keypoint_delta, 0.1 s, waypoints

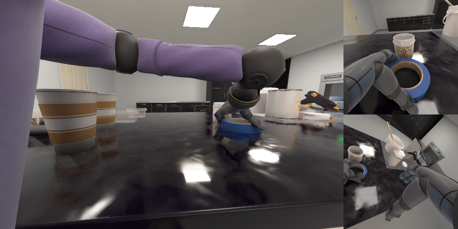R 306 -175 167, 0 100 0, 65 0 76, 83, tips 17 -11 104, 26 92 107, 7 92 107. L 212 81 357, 51 82 27, 46 1 -89, 83, tips 17 24 98, 26 -103 101, 7 -103 101. Camera 98, 0 14 99, 100 0 0

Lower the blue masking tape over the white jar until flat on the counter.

R499500501 L500501500500500500501500500t501506494i500497496m500514506
